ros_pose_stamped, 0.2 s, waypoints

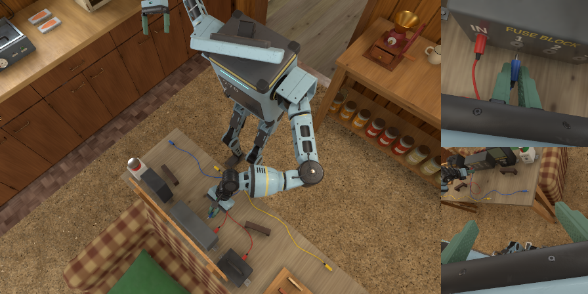R 229 -369 447, 58 48 -66, 35 -88 -33, 110. L 601 277 76, 58 -1 -82, -2 -100 0, 12. Base. Camera 765 553 1308, -31 -34 -89, -67 74 -5
right_pose: {position: {x: 0.2295, y: -0.3691, z: 0.4469}, orientation: {x: -0.904, y: -0.106, z: -0.347, w: 0.225}}
right_gripper: {position: 0.1100}
left_pose: {position: {x: 0.6007, y: 0.2773, z: 0.0756}, orientation: {x: 0.953, y: -0.012, z: 0.304, w: 0.003}}
left_gripper: {position: 0.0116}
base: {forward: 0.0000, left: 0.0000, turn_left: 0.000}

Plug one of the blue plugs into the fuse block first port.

left_pose: {position: {x: 0.6036, y: 0.2782, z: 0.0721}, orientation: {x: 0.953, y: -0.012, z: 0.304, w: 0.003}}
left_gripper: {position: 0.0004}
base: {forward: -0.0001, left: 0.0000, turn_left: 0.000}
